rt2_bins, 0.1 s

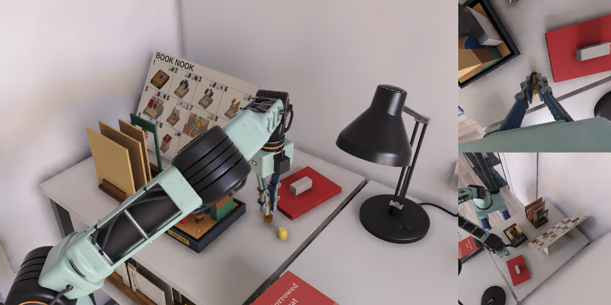R 568 51 57, 0 1 -100, 100 1 0, 11. Base. Camera -19 -599 817, 48 67 -57, 80 -60 -3

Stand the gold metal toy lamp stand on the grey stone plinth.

0 123 130 138 128 128 126 255 128 128 128
